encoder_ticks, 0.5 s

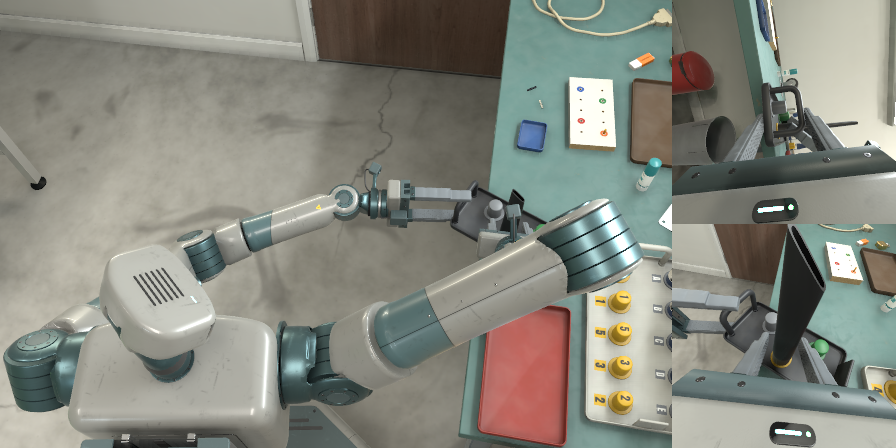R joints -8 132 -49 135 150 31 153, 439 -582 938, 70 -13 -70, -18 -98 0, 56. L joints 52 -17 -74 63 -62 21 18, 501 -494 926, -6 -100 -4, 0 -4 100, 71. Torso joints 659. Camera -264 -326 2213, 49 7 -87, 0 -100 -8
1953,3546,1485,3589,3752,2404,3789,56,2642,1851,1201,2762,1343,2288,2249,71,659

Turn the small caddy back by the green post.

2242,3590,1314,3597,3530,2163,3834,56,2640,1850,1204,2761,1344,2289,2247,61,659
